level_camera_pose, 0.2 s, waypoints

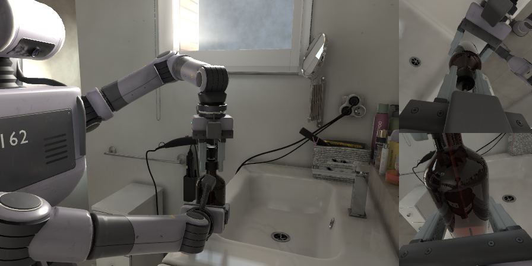R 31 334 718, 22 20 95, 98 0 -22, 72. L 31 221 711, 0 100 1, -100 0 -9, 32. Camera 1258, 0 19 98, 100 -1 0
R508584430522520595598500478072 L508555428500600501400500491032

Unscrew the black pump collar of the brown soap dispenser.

R508584429522520596598499478062 L508555428501600501400501490000
